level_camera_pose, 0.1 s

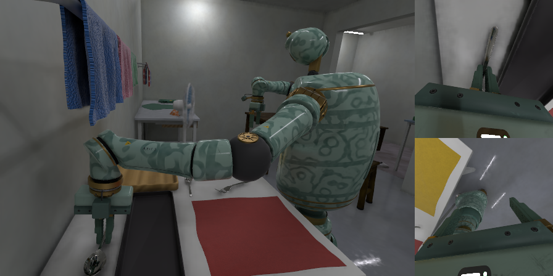R 277 228 1204, 0 100 0, 48 0 88, 110. L -218 366 429, -8 100 -3, 98 8 21, 8. Base. Camera 386, 1 26 97, 100 -6 0
R569557551500600500548500588110 L445591357492600497598508521008 B500500500

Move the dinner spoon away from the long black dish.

L447587357487599496597514521006
